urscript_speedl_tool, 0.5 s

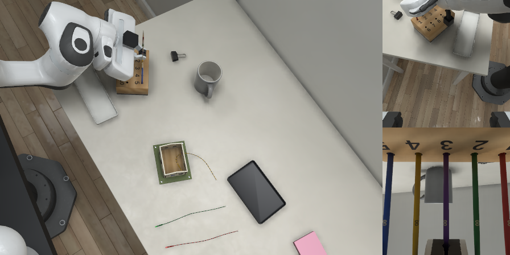R -17 886 551, 84 54 2, -2 0 100, 4. L -299 731 739, 47 74 -48, -70 -2 -71, 80. Camera 1026, 14 93 34, 99 -15 0

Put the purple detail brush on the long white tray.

speedl(in_tool([-0.028, 0.000, -0.018, 0.00, 0.00, 0.00]), a=5) # right
rq_move(254) # right
speedl(in_tool([0.000, 0.000, 0.000, 0.00, 0.00, 0.00]), a=5) # left
rq_move(0) # left
